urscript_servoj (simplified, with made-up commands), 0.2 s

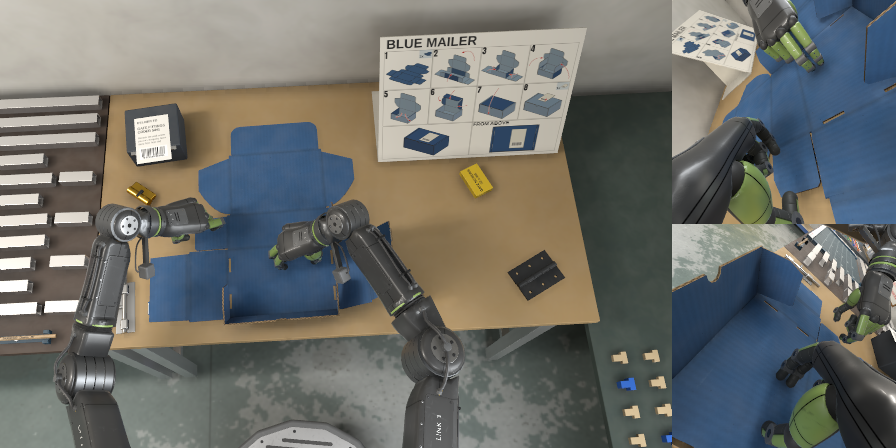R joints 76 7 -71 48 102 -75 -64, 558 30 17, 0 1 -100, -16 99 1, 49, tips 16 13 124, 24 77 125, 6 76 125, -10 41 61, -21 40 55. L joints 54 34 -29 66 77 -80 -58, 602 249 23, 13 -4 -99, -39 92 -9, 29, tips 16 -17 107, 16 -78 108, 6 -44 74, -10 -40 66, -21 -39 60. Torso joints 297. Base. Camera 176 -85 1290, 35 3 -94, 8 -100 0
right: servoj([1.3242, 0.1251, -1.2478, 0.8459, 1.7733, -1.3061, -1.1242])
right: rq_move(126)
right: set_thumb([0.016, 0.013, 0.124])
right: set_index([0.024, 0.077, 0.125])
right: set_middle([0.006, 0.076, 0.125])
right: set_ring([-0.010, 0.041, 0.061])
right: set_little([-0.021, 0.040, 0.055])
left: servoj([0.9418, 0.5876, -0.5038, 1.1583, 1.3511, -1.3909, -1.0040])
left: rq_move(178)
left: set_thumb([0.016, -0.017, 0.107])
left: set_index([0.016, -0.078, 0.108])
left: set_middle([0.006, -0.044, 0.074])
left: set_ring([-0.010, -0.040, 0.066])
left: set_little([-0.021, -0.039, 0.060])
set_torso([0.297])
set_base([0.000, 0.000, 0.0000])

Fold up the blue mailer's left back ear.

right: servoj([1.2922, 0.1237, -1.2524, 0.8280, 1.7693, -1.2893, -1.1561])
right: rq_move(133)
right: set_thumb([0.015, 0.017, 0.124])
right: set_middle([0.006, 0.077, 0.125])
right: set_ring([-0.010, 0.040, 0.063])
right: set_little([-0.021, 0.040, 0.056])
left: servoj([0.9228, 0.5778, -0.5067, 1.1408, 1.3439, -1.3659, -1.0251])
left: set_middle([0.007, -0.044, 0.075])
